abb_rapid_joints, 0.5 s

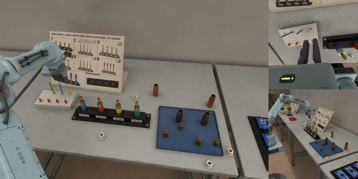R joints -43 49 -44 74 17 64 161, 685 209 147, 27 0 -96, -2 -100 0, 12. Torso joints 505. Base. Camera 48 -173 717, 71 6 -70, 6 -100 -3
MoveAbsJ [-42.8,49.0,-44.1,74.0,17.2,63.8,161.2], vmax, fine, tool0;
g_MoveTo 12.0;
Set_torso [505.3];
Set_base [0.0,0.0,0.0];

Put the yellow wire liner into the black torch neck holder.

MoveAbsJ [-42.7,50.1,-43.7,72.7,17.7,63.6,161.9], vmax, fine, tool0;
Set_base [0.0,-0.1,0.0];
